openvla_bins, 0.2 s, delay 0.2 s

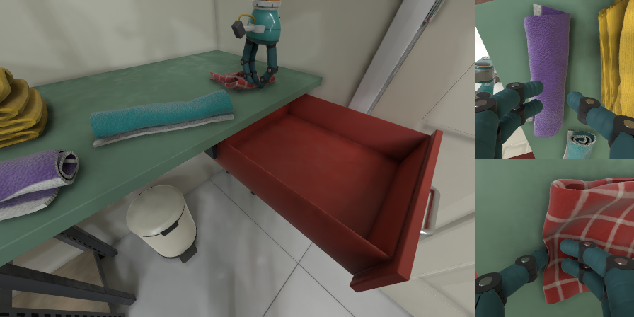R 54 -216 447, -3 68 73, -64 -57 51, 13, tips 0 -16 145, 12 14 147, -12 14 146. L -365 -26 86, -5 64 76, -45 -70 56, 25, tips 0 22 145, 12 -20 146, -12 -20 147. Base. Head -18 45. Camera 1040, 0 -71 -71

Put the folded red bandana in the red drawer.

128 128 128 128 128 128 0 128 130 128 128 126 128 128 125 128 128 128 128 128 128 128 49 128 128 128 128 128 128 128 128 128 128 128 128 128 128
